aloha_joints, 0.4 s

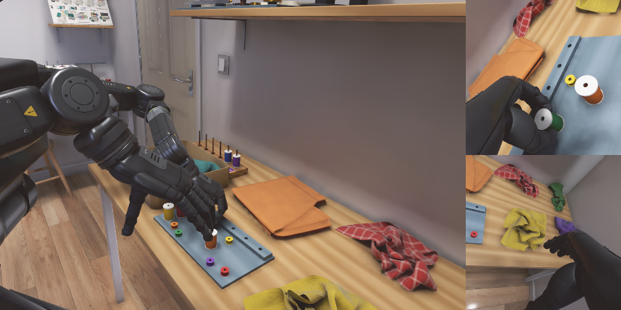R joints 119 80 -101 126 75 -73 48, 421 -328 270, 0 0 -100, 100 0 0, 96, tips 15 -12 123, 21 106 124, 4 106 125, -13 107 122, -28 104 102. L joints 79 24 -99 99 37 -70 83, 511 29 46, 0 0 -100, -100 9 0, 25, tips 15 -23 125, 24 -64 126, 6 -64 126, -10 -40 66, -21 -39 60. Torso joints 270. Base. Camera 456 -741 559, 14 91 -38, 99 -14 3
[1.382, 0.418, -1.726, 1.724, 0.641, -1.216, 1.455, 0.27, 0.015, -0.023, 0.125, 0.024, -0.064, 0.126, 0.006, -0.064, 0.126, -0.010, -0.040, 0.066, -0.021, -0.039, 0.060, 2.071, 1.402, -1.763, 2.201, 1.303, -1.278, 0.842, 1.00, 0.015, -0.012, 0.123, 0.021, 0.106, 0.124, 0.004, 0.106, 0.125, -0.013, 0.107, 0.122, -0.028, 0.104, 0.102, 0.270, 0.000, 0.000, 0.000]

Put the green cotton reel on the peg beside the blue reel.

[1.394, 0.421, -1.718, 1.737, 0.655, -1.230, 1.450, 0.10, 0.016, -0.034, 0.123, 0.023, -0.058, 0.124, 0.006, -0.063, 0.125, -0.010, -0.040, 0.063, -0.020, -0.039, 0.056, 2.071, 1.403, -1.763, 2.201, 1.303, -1.278, 0.842, 1.00, 0.015, -0.012, 0.123, 0.021, 0.106, 0.124, 0.004, 0.106, 0.125, -0.013, 0.107, 0.122, -0.028, 0.104, 0.102, 0.270, 0.000, 0.000, 0.000]
